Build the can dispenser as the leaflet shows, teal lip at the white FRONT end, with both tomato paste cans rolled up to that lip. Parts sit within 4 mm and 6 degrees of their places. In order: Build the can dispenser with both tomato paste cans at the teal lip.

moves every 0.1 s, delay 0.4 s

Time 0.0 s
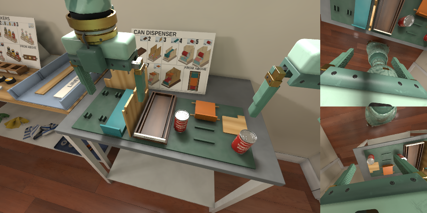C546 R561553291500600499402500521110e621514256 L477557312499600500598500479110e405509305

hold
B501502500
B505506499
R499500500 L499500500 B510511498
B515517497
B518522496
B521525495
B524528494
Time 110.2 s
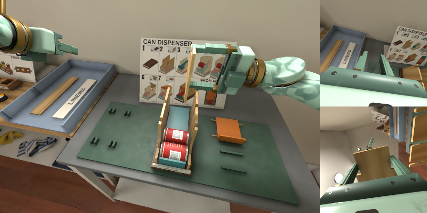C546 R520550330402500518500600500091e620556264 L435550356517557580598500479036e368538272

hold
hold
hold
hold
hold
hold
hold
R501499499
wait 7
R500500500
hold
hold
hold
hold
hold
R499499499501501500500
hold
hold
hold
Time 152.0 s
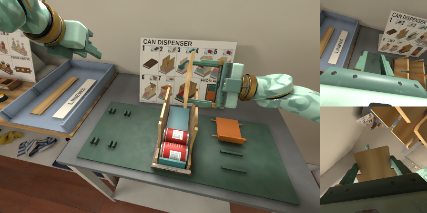C546 R520561329402500518488575435091e620556263 L457551349514575564598499480036e380533292

R500514497472500505500e500499500 L560499480481500503500
R500513497475500504500 L561500480481500503500
R500510498482500503500 L557500481482500502500
R500506499489500502500 L552500483483500502500
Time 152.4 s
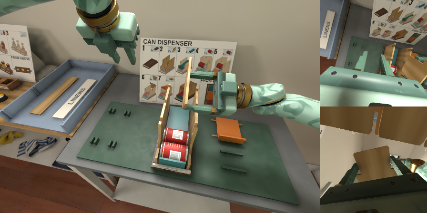C546 R520568328402500518483536408091e620555264 L482552341508591542598500481036e404520309

R499503499494500501500 L543499486486500501500
L535499488489500500500
L524499492493500500500
L516500495496500500500
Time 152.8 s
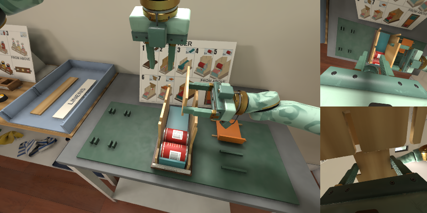C546 R520573327402499518482504402091e619555264 L506552332502599516598501482036e431510314

R500499499
L502500499
hold
hold
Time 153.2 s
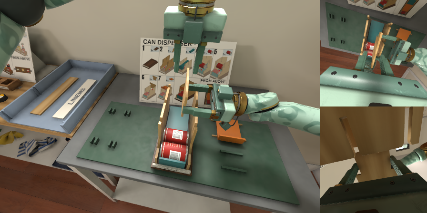C546 R520573327402500518482500402091e619555264 L520552328499600501598501482036e448508314

hold
L500508498499501500500
L500516497e500513506
L500517498500501501500
L500515498
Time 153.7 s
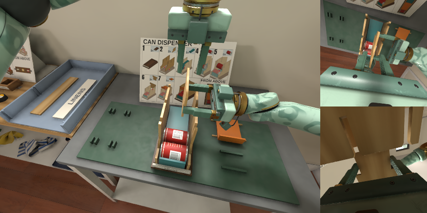C546 R520573327402500518482501402091e620555264 L521552328500600501598500482036e450508313

L500514498
L499514499
L499515500
L500517500
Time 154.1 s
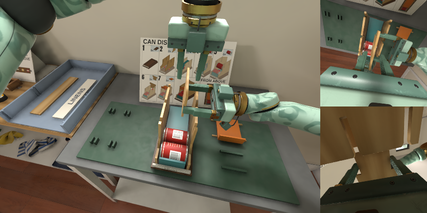C546 R520573327402500518482500402091e620555264 L521557327499600500598501481036e450512315

L500514499
L500510499
L500505499
hold
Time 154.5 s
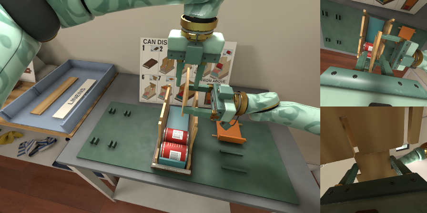C546 R520573327402500518482501402091e620555264 L521563327499600500598501481036e450515316

hold
hold
L499499499500500500464
hold
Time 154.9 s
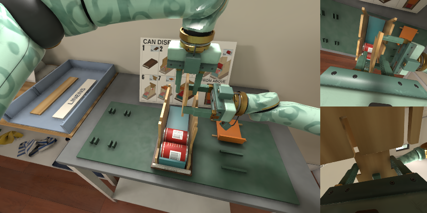C546 R520573327402500518482501402091e620555264 L521568327499600500598501481036e449518317

hold
hold
hold
hold
R500499499500500500519
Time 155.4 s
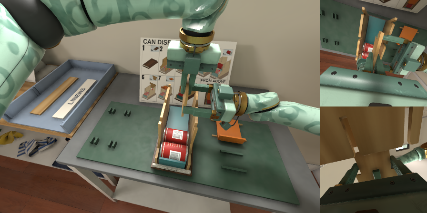C546 R520573327402500518482501402091e620555264 L521568326499600500598501481006e449518317

hold
hold
hold
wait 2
R510500498
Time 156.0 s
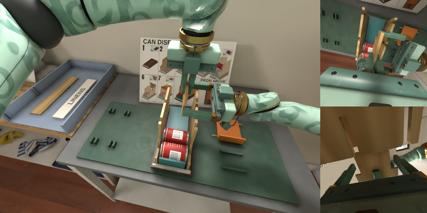C546 R520573327402500518482500402110e620555264 L521568326499600500598501481006e449518317

R521500496500499500500 L500499501500501500500
R531501494503497500500 L503495506501505499500
R533503493506494499500 L506490512501511499500
R528508492512488498500 L509485521502520498500
R519511492517482497500 L511482528503527498500
R513513493521478496500 L511482533503530498500
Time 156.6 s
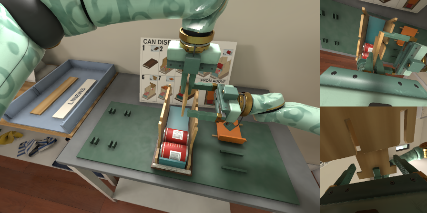C546 R524573326402500518482500402110e622554262 L521568327499600500598501480005e449518317

R512513493522477496500 L511485533504532498500
R512513492523477496500 L509492531504533499500
R511512492523477496500 L507498529503534500500
R511512493523477495500 L503505527503533501500
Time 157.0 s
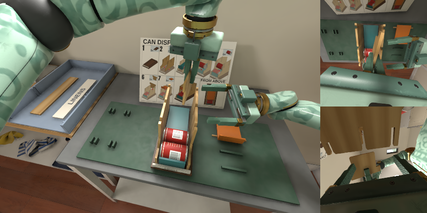C546 R536576323400501502498516401110e622554261 L525562335502600502589499455005e454520317

R511512494523477495500 L501511525503533502500
R511512495523476495500 L498517522502533503500
R511512495523476495500 L496522519500533503500
R510512495522477496500e481483516 L494528516499532503500
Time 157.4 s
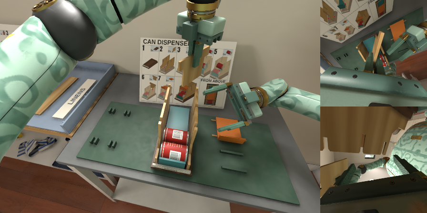C546 R541582320405511472530546416110e615554270 L529558348505600503559500419005e464524316

R511512496523477496500 L492533512499530503500
R512511497523477495500 L492535505500522502500
R512512497523477495500 L494534498500514501500
R511512498523477495500 L496527494500507501500
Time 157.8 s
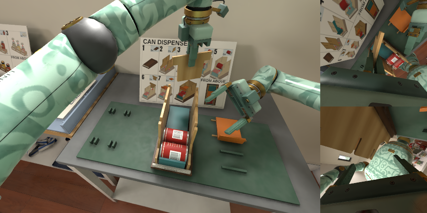C546 R547587318420531449557565450110e607550278 L529565358503600502515502401005e472530314

R512511499523477495500 L498518493
R513511500522477495500 L499508496
R513511500522477495500
R514512501523478495500
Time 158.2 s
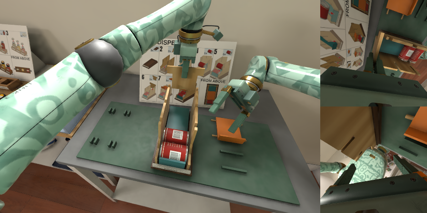C546 R552592316441554440571570494110e602543282 L526579361500600500481500402005e471539315

R514512501523478496500 L500499499
R514511502522478496500
R514511503522477496500
R514512503522478495500
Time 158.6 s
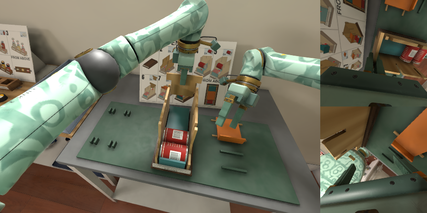C546 R557597316466577445569560540110e603537282 L525584359500600500479500402005e469543316

R514512503522478495500
R513511502520480496500
R512510502517483497500
R509507502513488498500
